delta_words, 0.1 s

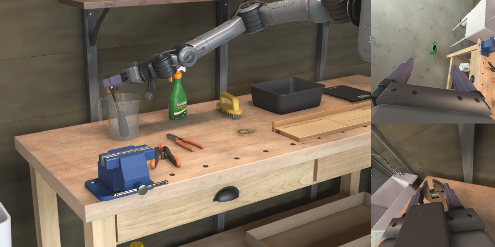R -263 462 1869, -92 33 21, 31 26 92, 53. L 488 290 1031, -56 81 -18, -55 -20 81, 94. Base. Camera 653, 0 31 95, 100 0 0

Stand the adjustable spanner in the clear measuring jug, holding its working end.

R down 11 near 1 tipaway 0 close 10 L right 0 B500500500
